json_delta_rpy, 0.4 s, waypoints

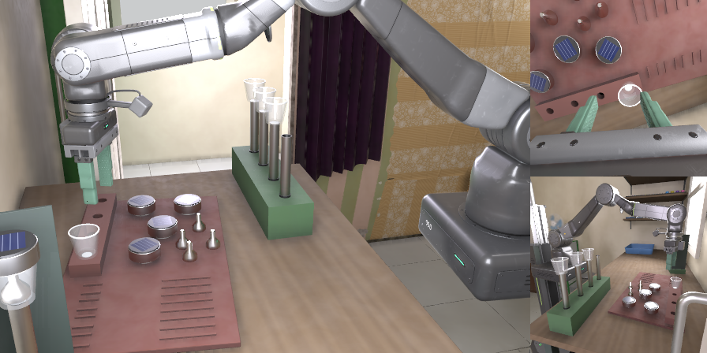R 776 -43 151, -1 0 -100, 22 98 0, 61. Camera 628 818 527, -14 -91 -39, -99 14 1

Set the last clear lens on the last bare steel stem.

{"arm": {"position": {"x": 27.3, "y": 14.9, "z": -43.2}, "rotation": {"roll": 0.1, "pitch": -0.4, "yaw": 0.0}}}
